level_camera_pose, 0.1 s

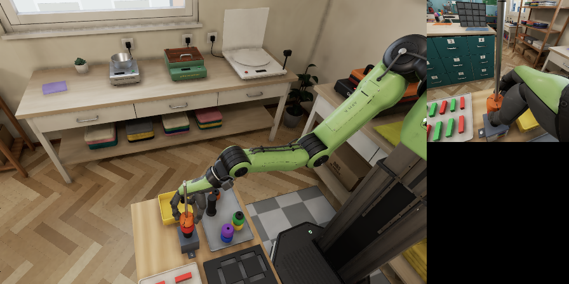R -47 646 348, -13 87 -48, -97 0 26, 39, tips 15 19 124, 23 73 125, 6 74 125, -10 40 66. Base. Camera 815, 3 69 72, 100 -5 0
R488662337487587452403500526039t500500500i500500500m500500500r500500500 B500500500

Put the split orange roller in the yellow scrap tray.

R488662337487587452403500526036t500499500i500495500m500499500
